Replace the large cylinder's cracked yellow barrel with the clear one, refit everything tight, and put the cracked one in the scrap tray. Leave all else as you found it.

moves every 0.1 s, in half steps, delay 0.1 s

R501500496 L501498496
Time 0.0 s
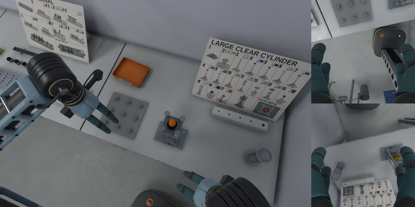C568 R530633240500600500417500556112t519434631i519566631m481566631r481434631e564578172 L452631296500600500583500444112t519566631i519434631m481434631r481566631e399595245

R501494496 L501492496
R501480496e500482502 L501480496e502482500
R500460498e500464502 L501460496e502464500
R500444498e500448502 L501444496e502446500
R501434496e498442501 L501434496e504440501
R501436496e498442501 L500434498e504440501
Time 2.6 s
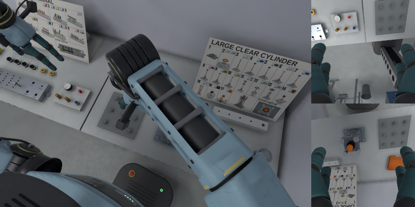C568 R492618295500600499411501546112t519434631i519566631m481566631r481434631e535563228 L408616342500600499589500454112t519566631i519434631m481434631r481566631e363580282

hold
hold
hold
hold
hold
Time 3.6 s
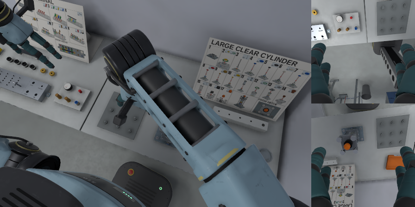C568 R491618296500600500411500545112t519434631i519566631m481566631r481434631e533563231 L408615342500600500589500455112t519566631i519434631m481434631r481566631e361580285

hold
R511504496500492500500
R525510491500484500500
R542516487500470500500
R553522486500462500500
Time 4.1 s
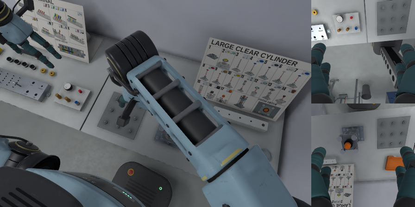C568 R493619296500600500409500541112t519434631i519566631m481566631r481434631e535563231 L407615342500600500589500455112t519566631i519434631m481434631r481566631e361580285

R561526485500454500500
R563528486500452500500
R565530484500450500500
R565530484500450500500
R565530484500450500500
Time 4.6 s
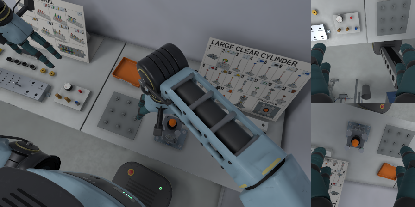C568 R505624293500600500400500510112t519434631i519566631m481566631r481434631e546567229 L407615342500600500589500455112t519566631i519434631m481434631r481566631e361580285

R565528484500450498500
R565530484500452498500
R565530484500452498500
R565530484500452500500
R565528484500450500500
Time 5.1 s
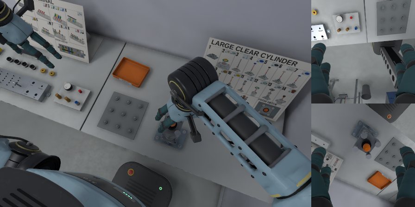C568 R520631290500600500404500472112t519434631i519566631m481566631r481434631e559575224 L407615342500600500589500455112t519566631i519434631m481434631r481566631e361580285

R565530484500450500500e540532477
R565530484500450498500
R565530484500450498500
R565528484500450498500
R565528484500452498500
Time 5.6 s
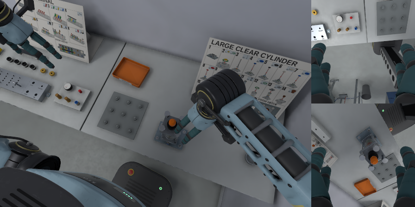C568 R532637288499600500418500443112t519434631i519566631m481566631r481434631e566581220 L408615342500600500589500455112t519566631i519434631m481434631r481566631e361580285

R565530484500452500500
R565530484500450500500
R565530484500450498500
R563530484500452498500
R561528485500454498500
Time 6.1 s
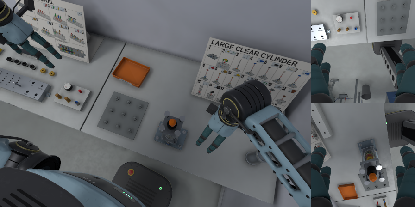C568 R545643286499600500443500418112t519434631i519566631m481566631r481434631e573589215 L408615342500600500589500455112t519566631i519434631m481434631r481566631e361580285

R552524487500460498500
R539518491500468498500
R524510493
hold
hold
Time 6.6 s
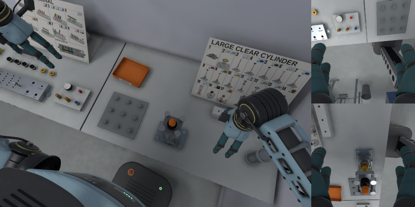C568 R554647284500600500463500407112t519434631i519566631m481566631r481434631e576595210 L408615342500600500589500455112t519566631i519434631m481434631r481566631e361580285

hold
R499500498500500500500
hold
L500498498502498500500
L503494503507494497500
L506486510518484494500
L500484516524470487500
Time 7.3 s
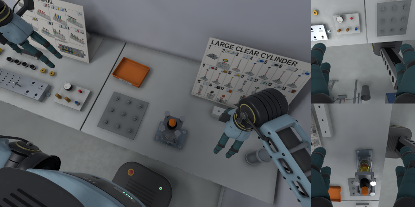C568 R554647284500600500464500407112t519434631i519566631m481566631r481434631e576595210 L408615343500600502590500456112t519566631i519434631m481434631r481566631e361580284

L486494517520454478500
L470514516508440467500
R499498498 L462536514496428456500e442580493
L470556514483422449500e439604504
Re496494501 L492570515474420445500e446622520
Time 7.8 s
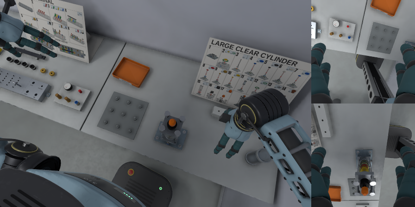C568 R554647284500600500464500407112t519434631i519566631m481566631r481434631e576595210 L404616347517598512598484492112t519566631i519434631m481434631r481566631e354586281

L527578515464420444500e461628536
L567578512455426446500e481628555
L612574503445434452500e504624579
L653566488437448463500e534620602
Re500498500 L689554466432460476500e564600622
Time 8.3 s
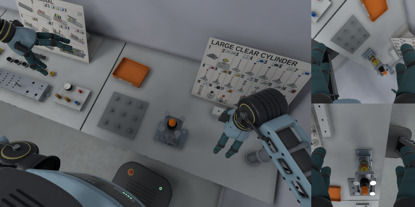C568 R554647284500600500464500407112t519434631i519566631m481566631r481434631e576594210 L418633349551586501572457554112t519566631i519434631m481434631r481566631e348616292

Re500500500 L709542440433472495500e593570630
Re500500500 L716526417442480513500e616528630
Re500500500 L707514396454486530500e632488619
Re500500500 L683510384469484544500e638454602
L650512383485480554500e638430579
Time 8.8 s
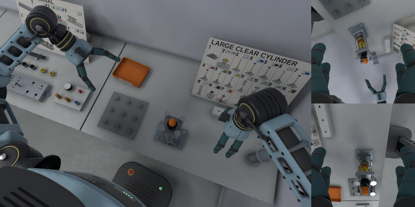C568 R554647284500600500464500407112t519434631i519566631m481566631r481434631e576594210 L459640333545586475563489577112t519566631i519434631m481434631r481566631e371623317

L616518391501476558500e631412555
L583522408514472557500e618402532
L554526428523468553500e604400512
L533526448526468545500e587408498
L516522467526470537500e570422490
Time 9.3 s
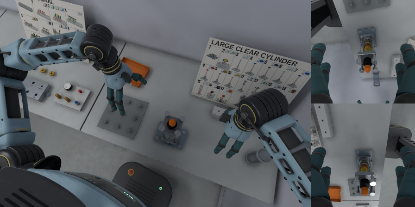C568 R554647284500600500464500407112t519434631i519566631m481566631r481434631e576594210 L477644316513598487548505588112t519566631i519434631m481434631r481566631e394604324

L506516481524476528500e553438486
L500510490518482519500e536458488
hold
hold
hold
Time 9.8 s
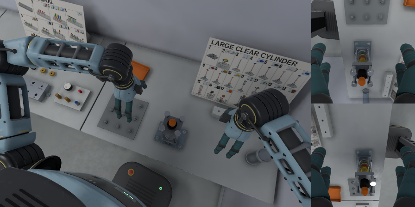C568 R554647284500600500464500407112t519434631i519566631m481566631r481434631e576594210 L478647314500600499536501593112t519566631i519434631m481434631r481566631e401596322

L498500500502500500500
hold
L499500498
R496500499500502500500t500507500i500493500m500493500r500507500 L497500497500502500500t500493500i500507500m500507500r500493500
R488502506500508500500t500512500i500488500m500488500r500512500 L494502499500508500500t500488500i500512500m500512500r500488500
R476504513500516500500t500511500i500489500m500489500r500511500 L489504502500518500500t500488500i500512500m500512500r500488500
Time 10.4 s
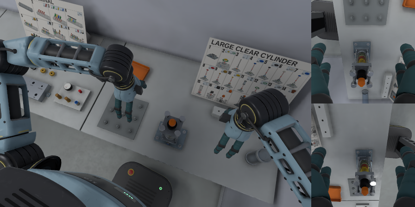C568 R554647284500600500463500407108t519438631i519563631m481562632r481438632e576594210 L477647314500600500537500593109t519562631i519437631m481437631r481563631e402595322

R462508524500528500500t500511500i500489500m500489500r500511500 L485506503500530500500t500489500i500511500m500511500r500489500
R448510531500538500500t500511500i500489500m500489500r500511500 L481508504500540500500t500489500i500511500m500511500r500489500
R440514535500546500500t500511500i500489500m500489500r500511500 L476508505500548500500t500489500i500511500m500511500r500489500
R436514536500548500500t500511500i500489500m500490500r500510500 L476510505500550500500t500489500i500511500m500511500r500489500
R436514536500550500500t500511500i500490500m500490500r500510500 L476510505500552500500t500489500i500511500m500511500r500489500
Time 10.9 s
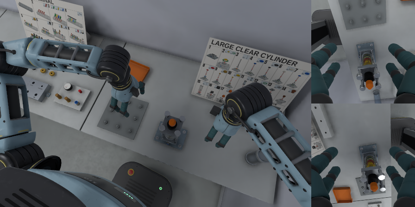C568 R547649288500600500446500416076t519455631i519547632m481547632r481453632e573591217 L475648314500600500555500584076t519545631i519453631m481453631r481547631e399597323

R436514536502548500500t500511500i500489500m500489500r500511500 L476512505500550500500t500489500i500511500m500511500r500489500
R436516536502550500500t500512500i500489500m500489500r500511500 L476512505500552500500t500488500i500511500m500511500r500489500
R438516537502548500500t500512499i500489499m500489499r500511499e465478555 L476512505500550500500t500488500i500512500m500512500r500488500
R436516536502548500500t500506499i500488499m500488499r500512499e460478556 L476510505500552500500t500494500i500512500m500512500r500488500
R436514538501548502500t500505500i500494500m500494500r500506500e458480556 L476510505500550500500t500495500i500506500m500506500r500494500
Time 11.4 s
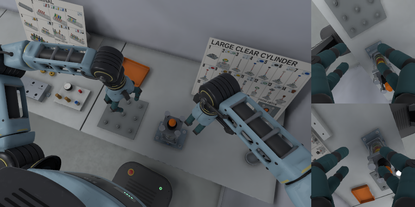C568 R535652296501600500421500439044t519472631i519532631m481532632r481468632e567587228 L470651316500600500581500559043t519528631i519468632m481468632r481531632e395601324

R436514536502550500500i500495500m500495500r500505500 L477510503500550500500t500498499i500502499m500502499r500498499
R438514537501550502500t500504499i500495499m500495499r500505499 L479510503500550500500t500493498i500508498m500508498r500492498
R438516537502550500500t500511497i500484495m500484495r500516495 L479510503500550500500t500499500i500502500m500502500r500498500
R438516537502548500500t500499500i500499500m500499500r500501500 L478510505500552500500e480512497
R438516537502548500500t500497501 L478510505500550500500e479508495
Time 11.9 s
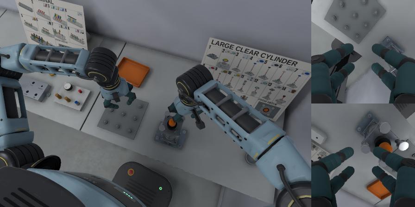C568 R522655304500600500405500470024t519480630i519521630m481521630r481479630e558583239 L466653317500600500596500527026t519521630i519478631m481478631r481522631e390604323

R438516535500548502500 L479510503500548500500
R445520532501544502500m500503501r500497501 L481508502500540500500
R454526528502538500500 L485506501500532500500
R469538517502526500500
R484548509
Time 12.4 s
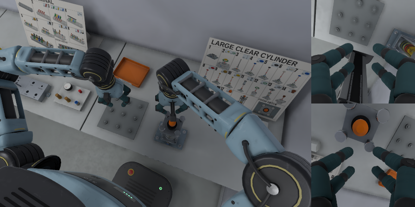C568 R510659312500600500400500502029t519477631i519523631m481523631r481477631e549583249 L462655318500600500600500496030t519523631i519477631m481477631r481523631e386606323

R494550501
R499544498
R500530498
hold
R500504498
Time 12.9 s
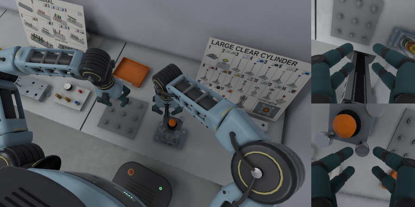C568 R508669313500600500400500508029t519477631i519523631m481523631r481477631e547586253 L462655318500600500600500492030t519523631i519477631m481477631r481523631e386607323

hold
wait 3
R501498496 L501500496
L501498494
hold
R501498496 L501498496
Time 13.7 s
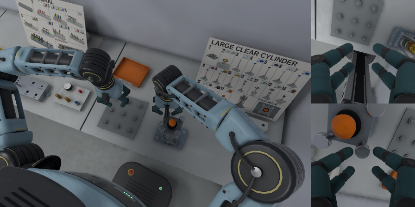C568 R508669313500600500400500508029t519477631i519523631m481523631r481477631e547586253 L462655318500600500600500492030t519523631i519477631m481477631r481523631e386607323

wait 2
Rt500507500i500493500m500493500r500507500
R503500497t500505499i500495499m500495499r500505499
Rt500513496i500480493m500480493r500520493
R500500498500498500500t500499500i500496500m500496500r500504500
R499500498500484500500i500502501m500498501r500502501
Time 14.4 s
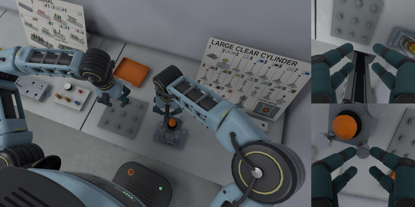C568 R508669313500600500400500508018t519483630i519517630m481516630r481484630e547586253 L462655318500600500600500492030t519523631i519477631m481477631r481523631e386607323

R497498497500468500500m500502503r500498503
R495500497500456500500t500505498i500491497m500495498r500505498
R493500496500452500500t500518493i500473487m500477488r500523488
R491500496500450500500t500527486i500459474m500464474r500536474
R493498494500448500500t500528484i500458470m500467474r500533474
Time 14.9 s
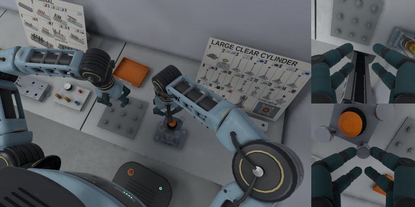C568 R507669313500600500401500484016t519484630i519516630m481505627r481495627e548588254 L462655318500600500600500492030t519523631i519477631m481477631r481523631e386607323

R493498494500448500500i500458470
R494498492500448500500
R494498492500448500500t499527485
R494498492500448500500
R494498492500448500500
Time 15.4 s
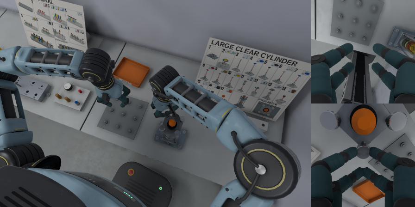C568 R505669313500600500413500451014t519485629i519516630m481505627r481495627e549590254 L462655318500600500600500492030t519523631i519477631m481477631r481523631e386607323

R494498490502448500500
R494498490502448500500
R496498491500450500500e504504501
R497498493500464500500
hold
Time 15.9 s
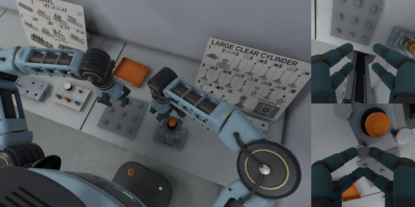C568 R504669312500600500434500425014t518485629i519516630m481505627r481495627e551591254 L462655318500600500600500492030t519523631i519477631m481477631r481523631e386607323

hold
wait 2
Rt500521490i500466480m500475483r500525483
R501494496500498498500t500507497i500487495m500491495r500509495
R501478496500494498500t500499500i500501500m500501500r500499500
R497462493500486500500t500497500i500503500m500503500r500497500
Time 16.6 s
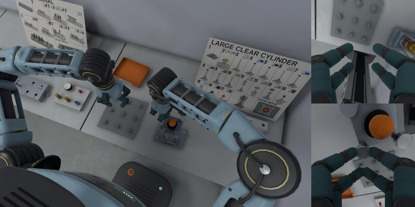C568 R504669311500600500440500420015t518484629i519516630m481505627r481495627e551591254 L462655318500600500600500492030t519523631i519477631m481477631r481523631e386606323

R494454482500478500500t500496500i500504500m500505500r500495500
R486462470500470500500m500507501r500493501
R480478454500462500500t500497501i500504500m500511502r500489502
R474488445500456500500t500498501m500511503r500489503
R476496437500452500500t500498501i500502500m500509502r500491502
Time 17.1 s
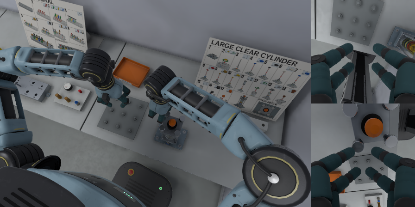C568 R502662308500600500453500412025t518480630i519521631m481513628r481487628e552589252 L462655318500600500600500492030t519523631i519477631m481477631r481523631e386606323

R480502436500452500500m500506502r500494502
R485514443500458500500t500499501
R490524455500464500500
R494534472498472500500
R498538483498480500500m500501500r500499500
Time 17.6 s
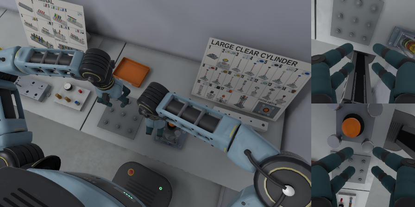C568 R498664297500600501483501401029t518477631i519522631m481522631r481478631e555588249 L462655318500600500600500492030t519523631i519477631m481477631r481523631e386606323

R499530494
R499518496500494502500
hold
hold
hold
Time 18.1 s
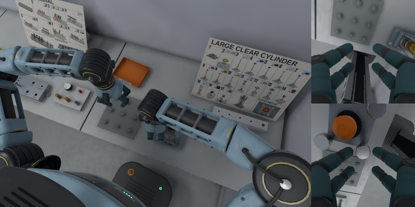C568 R498669295500600500492500400029t518477631i519522631m481523631r481477631e555591250 L462655318500600500600500492030t519523631i519477631m481477631r481523631e386606323

hold
Rt500511500i500489500m500488500r500512500
hold
Rt500504499i500495499m500495499r500505499
Rt500512494i500482492m500483492r500517492
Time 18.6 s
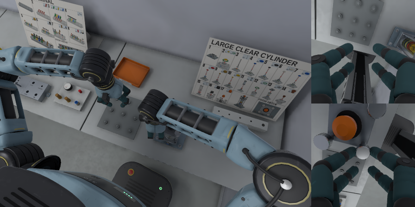C568 R498669295500600500492500400018t518483632i519517632m481514631r481486631e556591250 L462655318500600500600500492030t519523631i519477631m481477631r481523631e386606323

Rt500523487i500467480m500471481r500529481
Rt500529483i500460472m500465474r500535474
R501498496500492500500i500460471m500472478r500528478
R499496494500476498500t500530483i500458470m500470478r500530478
R500496492500462498500
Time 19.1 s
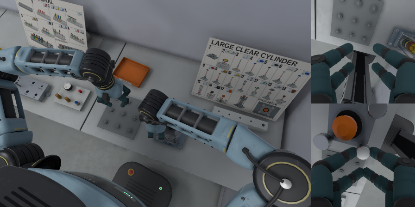C568 R498669295500600500496500400015t519485630i519516630m481505626r481495626e556591250 L462655318500600500600500492030t519523631i519477631m481477631r481523631e386606323

R500496490500452500500r500530477
R500496490502448500500e507506497
R500496490502448500500e507504496
R502496490502448500500
R502496490500448500500
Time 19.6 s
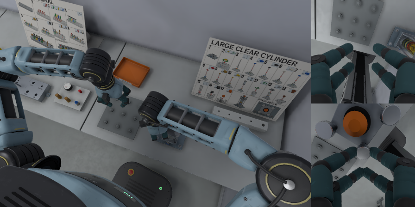C568 R498669293500600500530500404015t519485630i519516630m481505627r481495627e557592249 L462655318500600500600500492030t519523631i519477631m481477631r481523631e386606323

R502498490500448500500
R504498491500448498500
R504498491500448498500t499527485i500460472m500473479r500527479
R504496491500448500500t500522490i501466481m500479487r500521487
R506496491502448500500i501466480
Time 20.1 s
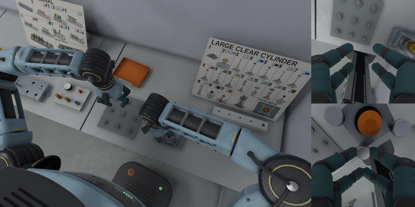C568 R499669292500600500559500419015t518485630i519516630m481505627r481495627e559594249 L462655318500600500600500492030t519523631i519477631m481477631r481523631e386606323

R506498491502448500500t500523489m500478486r500522486
R506498493502458500500i501465479m500477485r500523485
R503498495500472500500t500525487i500463476m500475483r500525483
Rt500527485i500461473m500473480r500527480
Ri500460473
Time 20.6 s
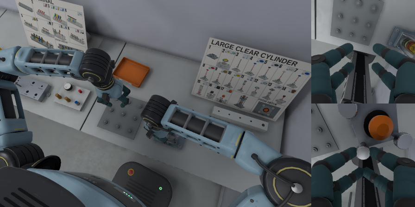C568 R500669291500600500580500440015t518485630i519516630m481505627r481495627e561596248 L462655318500600500600500492030t519523631i519477631m481477631r481523631e386606323

Rt500528485i500460472m500472479r500528479
Ri500459471m500472478r500529478
Rt500522489i500467480m500477484r500523484
R500496498t500508497i500487495m500492496r500508496
R500492498t500499500i500501500m500501500r500499500
R501474496t500497500i500503500m500503500r500497500
R503452497t500495500i500505500m500505500r500495500
R519438496500504500500t500493500i500506500m500511502r500489502e508476473
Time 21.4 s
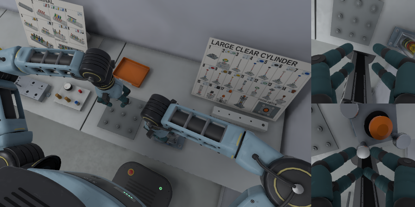C568 R500667291500600500581500441020t518482630i519519631m481508627r481492627e561596248 L462655318500600500600500492030t519523631i519477631m481477631r481523631e386606323

R542438497500510500500t500496500i500504500m500512503r500488503 L503500495
R579454498500518500500m500511503r500489503 L520500484
R611474499500524500500m500507502r500493502 L542502471
R636490499500528500500m500505501r500496501 L575504452
R646498497500530498500t500500501r500497501 L599506437
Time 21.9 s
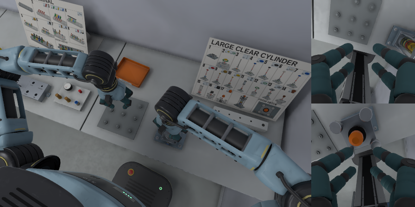C568 R512658291499600500574501433030t518477630i519523631m481521630r481479630e566594239 L465656316500600500600500492030t519523631i519477631m481477631r481523631e388606323

R649500496500530498500e545526422 L616508426
R649500496499532498500e538524427 L621508421
R647500495499530498500e529524435 L621508419
R646498497499532498500e526528442 L621508419500500498500
R646500497500530498500e520524451 L623510420
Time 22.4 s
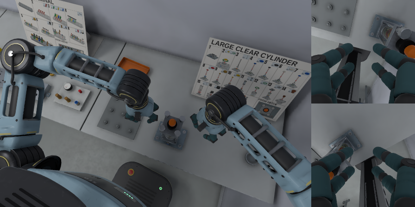C568 R542658291499600500559501419030t518477631i519523631m481523631r481477631e576599223 L488657302499600500600501492030t519523631i519477631m481477631r481523631e413602325

R642500498500530498500 L623510422
R622500498500526498500 L616514424
R593500497499520498500 L602520431
R554500498 L571532449
R525498500499506496500 L542544471
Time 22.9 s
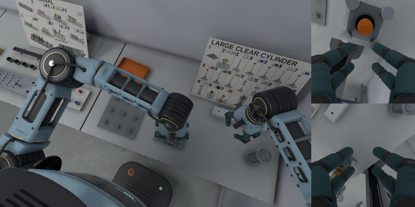C568 R569658291498600500542501409030t518477631i519523631m481523631r481477631e579604215 L514661286498600500600502492030t519523631i519477631m481477631r481523631e444603315

L517550488
L503548497
L499532498
hold
hold
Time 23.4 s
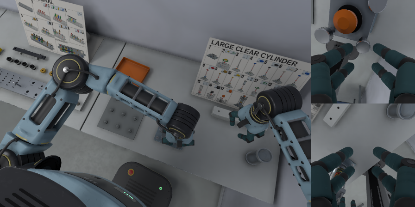C568 R570657291500600500541500409030t518477631i519523631m481523631r481477631e579604215 L516669284500600500600500492030t519523631i519477631m481477631r481523631e446606315

hold
L496500499
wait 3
R494498501 L496500501
hold
hold
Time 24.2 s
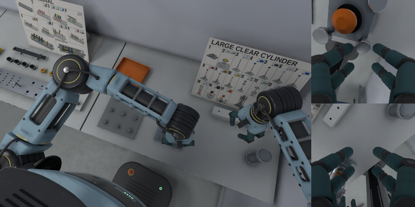C568 R570657291500600500541500409030t518477631i519523631m481523631r481477631e579604215 L516669284500600500600500492030t519523631i519477631m481477631r481523631e446607315

L496498501
hold
L496498499
R496498499
Lt500489500i500511500m500511500r500489500
Lt500493498i500511497m500511497r500489497
L498500501t500497500i500504500m500504500r500496500
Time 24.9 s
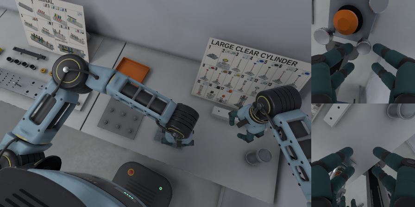C568 R569657291500600500541500409030t518477631i519523631m481523631r481477631e579604215 L516669285500600500600500492021t519518632i519481632m481481632r481519632e446607315

Li500501500m500505500r500495500
L500498502500494500500i500500501
L502498500500478500500
L504498499500462500500t500487495i500519492m500516492r500484492
L504500499500452500500t500475488i500536479m500531480r500469480
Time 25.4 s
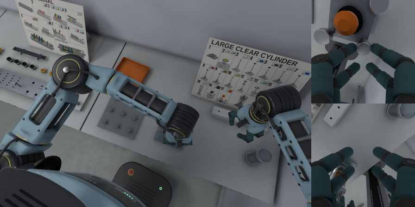C568 R569657291500600500541500409030t518477631i519523631m481523631r481477631e579604215 L516669285500600500600500498020t519518631i519482632m481488631r481512631e446606315

L504500499500450500500t500470482i500543468m500536471r500464471
L504498499500450500500t500471483i500542469m500531475r500469475
L504498501500448498500t500470483i500543468m500532474r500468474
L504496501500448498500
L504496501500448498500t501471483
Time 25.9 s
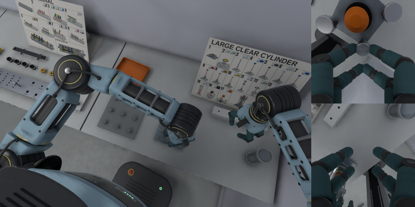C568 R569658291500600500541500409030t518477631i519523631m481523631r481477631e579604215 L518670285500600500596501529014t517515630i519485631m481495627r481505627e447606314

L504498501500448500500e506488491
L504498501500448500500
L503498503500448500500
L503498503502448500500
L503498503502448500500
